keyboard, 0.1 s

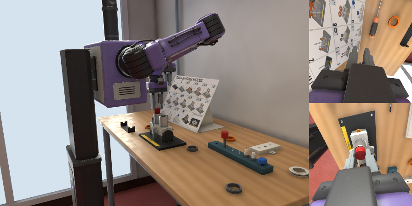R 2 256 1206, 0 100 0, 91 0 42, 27. L 70 185 1514, 0 100 0, -91 0 -40, 18. Base. Camera 416, -1 19 98, 100 4 0

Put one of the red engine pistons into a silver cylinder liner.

R> f2 x27
